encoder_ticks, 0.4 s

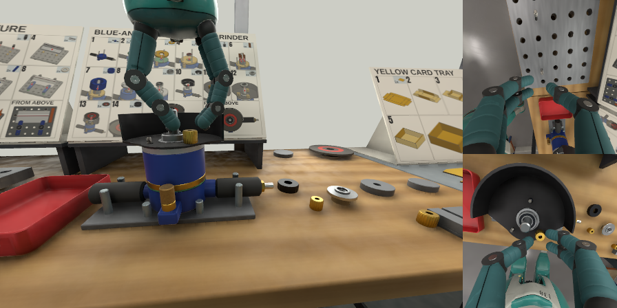R joints 143 40 -96 105 117 -76 165, 400 21 137, 0 -6 -100, 22 -97 5, 19, tips 0 -19 146, 12 17 147, -12 17 146. L joints 114 118 -74 113 -69 99 14, 372 452 195, 0 0 -100, 98 -17 0, 19, tips 0 19 145, 12 -18 146, -12 -18 147. Torso joints 395. Base. Head -6 16. Camera 190 -10 148, 96 -10 -27, -11 -99 0
3677,2503,953,3248,3384,1186,3930,19,0,-19,146,12,17,147,-12,17,146,3348,3389,1204,3336,1264,3169,2202,19,0,19,145,12,-18,146,-12,-18,147,395,0,0,2048,1978,2228

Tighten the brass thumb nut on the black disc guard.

3632,2516,1011,3273,3326,1155,3572,18,0,-19,146,12,17,147,-12,17,146,3347,3389,1202,3336,1263,3167,2202,19,0,20,145,12,-19,146,-12,-18,147,396,0,0,2048,1978,2228
